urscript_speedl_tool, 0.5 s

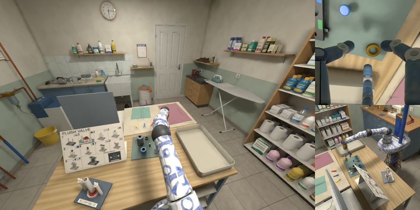R 54 710 697, -1 100 3, 8 -3 100, 52, tips 0 -34 146, 30 17 147, -29 17 147. Base. Camera 1625, 0 51 86, 100 0 0

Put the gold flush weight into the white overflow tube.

speedl(in_tool([-0.041, 0.055, 0.087, -0.02, -0.01, -0.02]), a=5)
rq_move(162)
set_thumb([0.000, 0.000, 0.000])
set_index([0.000, 0.000, 0.000])
set_middle([0.000, 0.000, 0.000])
set_base([0.000, 0.000, 0.000])
